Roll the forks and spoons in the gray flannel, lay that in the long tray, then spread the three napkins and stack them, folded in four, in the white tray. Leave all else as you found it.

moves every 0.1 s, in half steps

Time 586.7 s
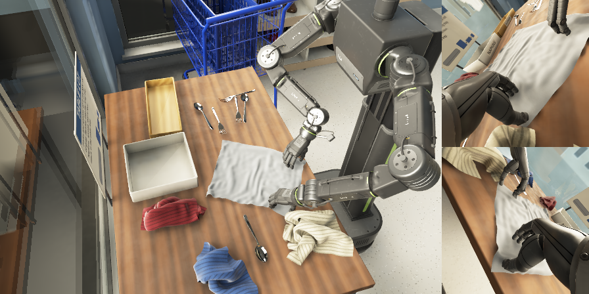C546 R566768481499600500423499436044t512511604i518567605m503568605r489569602l477569592e544699556 L548768432499600501581502442044t513489604i517433605m503432605r490432602l477430591e616672397

L501510503
hold
hold
hold
Rt501502500i500497500m500497500r500497500l500497500 Lt500497500i500503500m500503500r500503500l500504500
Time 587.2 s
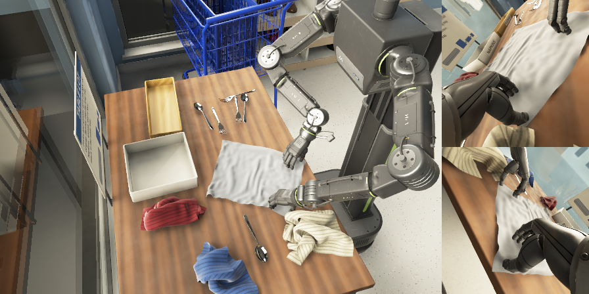C546 R566768481499600500423499436043t512512604i518567605m503568605r489568602l477569592e544699556 L548768432499600500581501442044t513489604i517433605m503432605r490432602l477430591e615673397

Rt501505500i500495500m500495500r500495500l500494500 Lt500495500i500505500m500505500r500505500l500506500
Ri500495500r500495500 Lr500505500l500506500
Ri500495500m500495500r500494500l500495500 Li500505500m500505500r500505500l500506500
Ri500494500m500495500r500494500l500495500 Lt500495500i500505500m500505500r500506500l500506500
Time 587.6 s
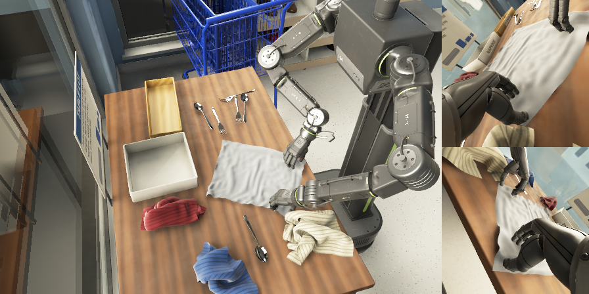C546 R566768481499600500423499436036t512513604i518562606m503562605r490562603l477563592e544699556 L548768431499600500581501442037t513488604i517439605m503438605r490438602l477438591e615673397

Rt501505500i500494500m500495500r500494500l500495500 Lm500505500r500506500l500506500
Ri500494500m500495500r500494500l500495500 Lt500495500i500504500m500505500r500506500l500505500
Ri500494500m500495500r500494500l500495500 Lt500495500i500504500m500505500r500506500l500505500
Rt501505500i500494500m500495500r500494500l500495500 Lt500494500i500504500m500505500r500506500l500505500
